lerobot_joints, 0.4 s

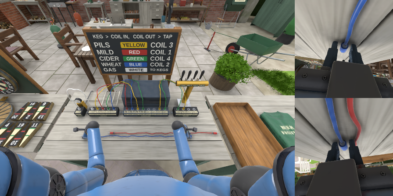R joints -1 -2 88 -37 -88 -86, 416 -341 19, -1 -60 -80, 100 -1 0, 25. L joints 25 3 82 -35 -71 -108, 418 508 19, 1 61 -80, -100 1 0, 29. Torso joints 796. Base. Head 0 50. Camera 107 0 877, 64 0 -77, 0 -100 0
{"right_j1.pos": -1.5, "right_j2.pos": -2.1, "right_j3.pos": 88.2, "right_j4.pos": -36.9, "right_j5.pos": -88.4, "right_j6.pos": -86.2, "right_grip.pos": 27, "left_j1.pos": 25.1, "left_j2.pos": 3.3, "left_j3.pos": 82.0, "left_j4.pos": -35.3, "left_j5.pos": -70.9, "left_j6.pos": -107.9, "left_grip.pos": 31, "t1.pos": 795.5, "forward.pos": 0.0, "left.pos": 0.0, "turn_left.pos": 0.0, "pan.pos": -0.1, "tilt.pos": 50.4}

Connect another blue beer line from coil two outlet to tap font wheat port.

{"right_j1.pos": -1.5, "right_j2.pos": -2.2, "right_j3.pos": 88.3, "right_j4.pos": -36.9, "right_j5.pos": -88.1, "right_j6.pos": -86.6, "right_grip.pos": 0, "left_j1.pos": 25.0, "left_j2.pos": 3.4, "left_j3.pos": 81.8, "left_j4.pos": -35.3, "left_j5.pos": -70.9, "left_j6.pos": -107.9, "left_grip.pos": 0, "t1.pos": 795.5, "forward.pos": 0.1, "left.pos": 0.0, "turn_left.pos": 0.0, "pan.pos": 0.0, "tilt.pos": 50.4}
